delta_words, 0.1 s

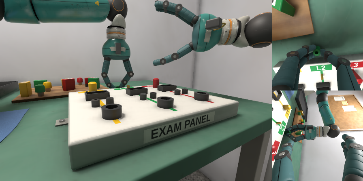R 65 -79 380, -96 -1 27, 1 -100 -1, 126, tips 0 -75 146, 12 74 147, -12 74 147. L -63 71 424, -1 100 0, 95 1 30, 9, tips 0 14 145, 12 -13 147, -12 -13 147. Base. Head 14 12. Camera 102, 0 20 98, 100 0 0

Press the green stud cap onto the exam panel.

R close 15t500512500i500488500m500488500 L up 1 tipaway 0 close 9t500492497i500507497m500507498 B500500500 E499500
